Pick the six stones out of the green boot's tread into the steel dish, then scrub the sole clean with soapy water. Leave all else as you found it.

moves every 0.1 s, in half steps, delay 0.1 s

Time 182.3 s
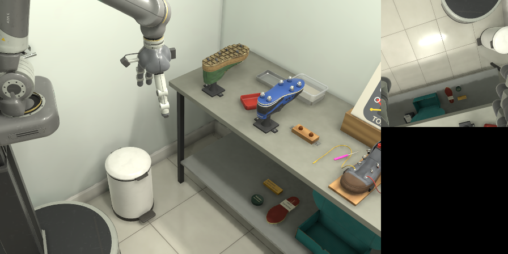C540 R476691518500600500466500594152t500408676i530590678m500590678r470590678e383595537

hold
B501500498
B502500491
B504500482
B505500474
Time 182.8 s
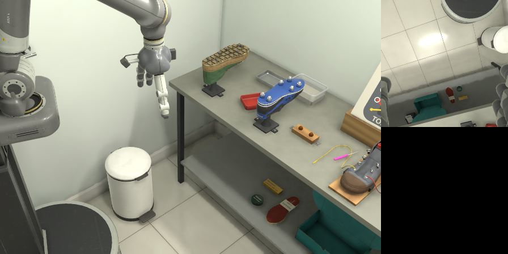C540 R476691516500600500468500595152t500408676i530590678m500590678r470590678e383595536

R501500498 B507500466
B509500458
R501500498 B511500451
B513499445
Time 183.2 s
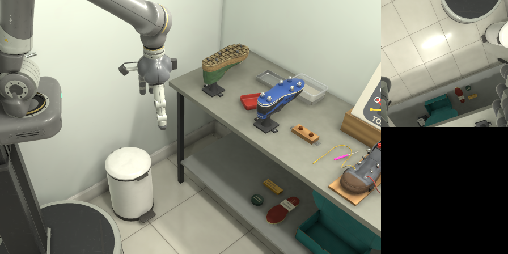C540 R477691502500600500479500598152t500408676i530590678m500590678r470590678e387595533

R499500497 B514499439
B515499434
B516499429
B517499425
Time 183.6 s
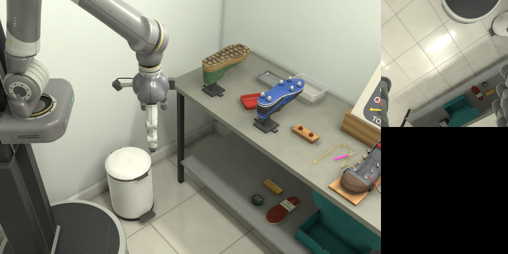C540 R475691475500600500501500600152t500408676i530590678m500590678r470590678e394595525

B517499423
B517499421
B518499420
B518498420
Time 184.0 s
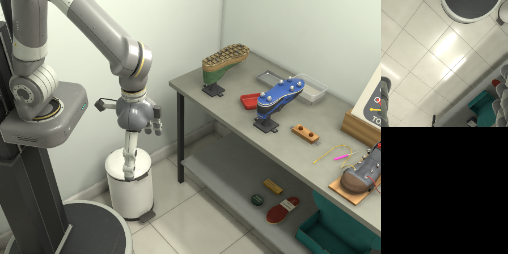C540 R467691450500600500522500598152t500408676i530590678m500590678r470590678e398595518

B518498420
B517499423
B517499427
B516499429
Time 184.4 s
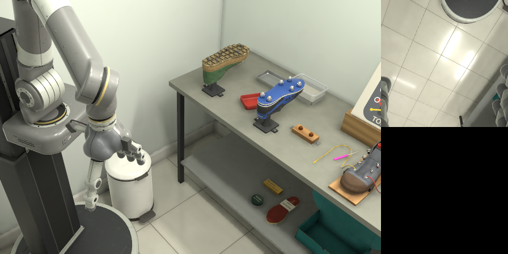C540 R450691422500600500547499588152t500408676i530590678m500590678r470590678e402595504

B515499433
B514499438
B512499444
B511499451
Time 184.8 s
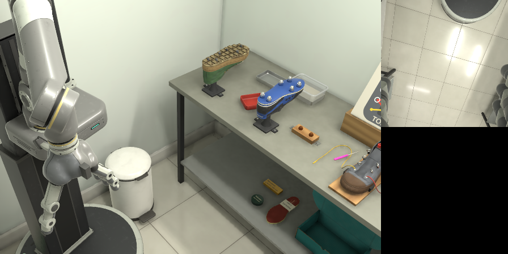C540 R435691407500600500562499578152t500408676i530590678m500590678r470590678e402595497

B509499459
R502500501 B508499467
B506499474
B504499482
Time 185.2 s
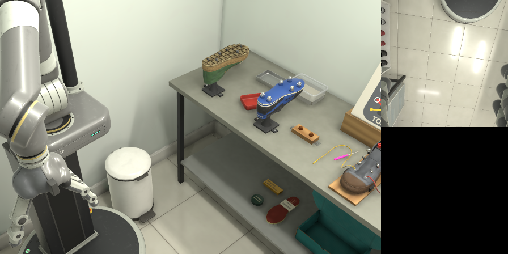C540 R424691398501600500571499570152t500408676i530590678m500590678r470590678e401595491

R502500501 B502499491
B501499499
B502499505
B505500511
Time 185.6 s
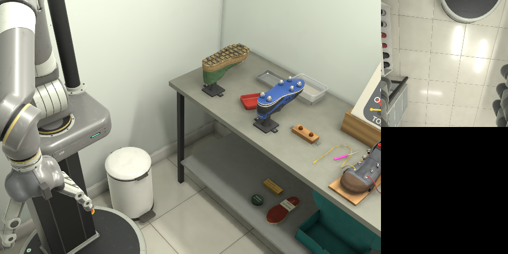C540 R422691397501600500573499569152t500408676i530590678m500590678r470590678e401595489

R500500500 B508500517
B510500522
R502500501 B513500528
B516500534
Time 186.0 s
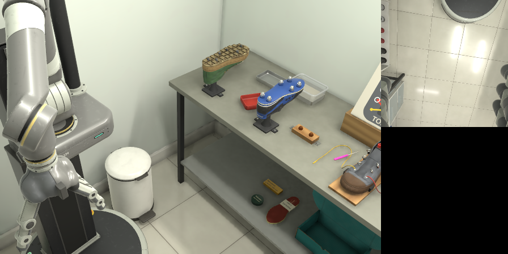C540 R431691397501600500569500572152t500408676i530590678m500590678r470590678e405595488

R503500499 B518500539
B520500544
B523501549
B525501555
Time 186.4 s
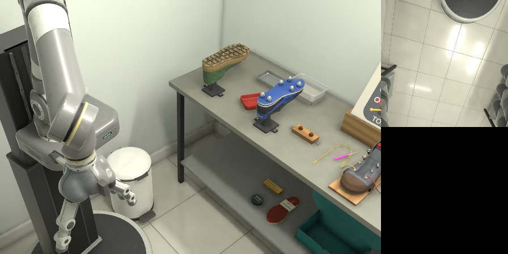C540 R455691398501600500558499581152t500408676i530590678m500590678r470590678e417595485

B527501558
B529502563
R502500501 B531502568
B533502569
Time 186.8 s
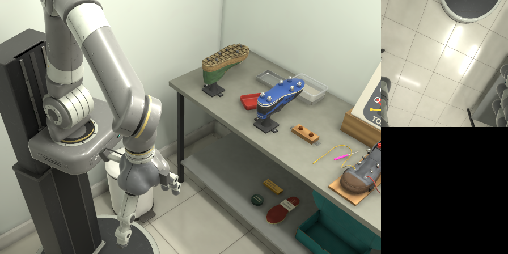C540 R481691404500600500545499589152t500408676i530590678m500590678r470590678e428595484

B535502572
B536503576
B537503579
B538503580
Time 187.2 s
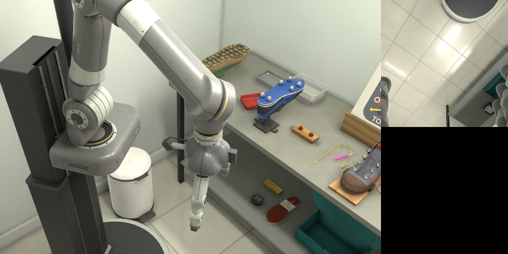C540 R517691419500600501524499597152t500408676i530590678m500590678r470590678e447595486

B539504582
B540504583
B541504582
B541504582
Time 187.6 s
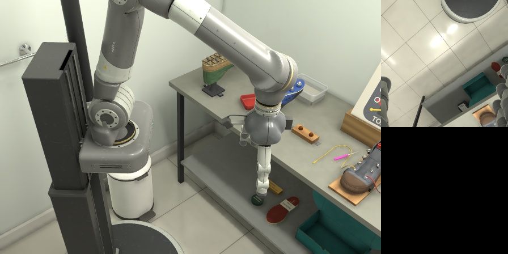C540 R551691446500600500499500600152t500408676i530590678m500590678r470590678e467595492

B541504583
B541504582
B541504582
B540504582
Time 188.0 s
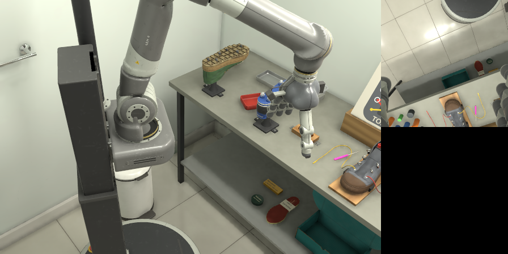C540 R579691481500600500473500596152t500408676i530590678m500590678r470590678e486595504

B540504580
B540504578
B539504577
B538504575
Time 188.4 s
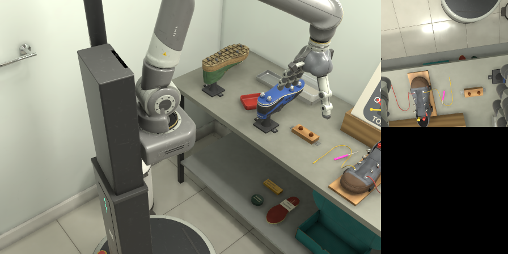C540 R597691522500600500449500586152t500408676i530590678m500590678r470590678e500595521

B536504572
B535503570
B534503567
B532503565
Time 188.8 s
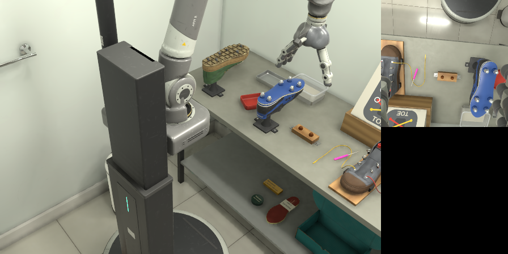C540 R603691562500600500431500572152t500408676i530590678m500590678r470590678e510595538

B530503561
B529503555
B527502550
B524502546
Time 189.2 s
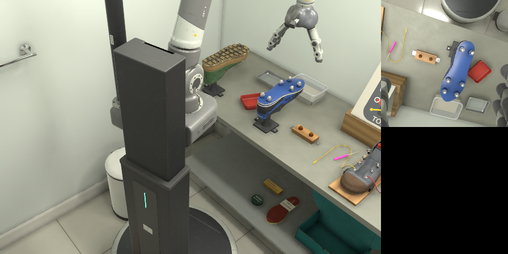C540 R601691596500600500418500557152t500408676i530590678m500590678r470590678e514595555

R499498497 B522502543
B520502538
R501500498 B518502532
B515501527
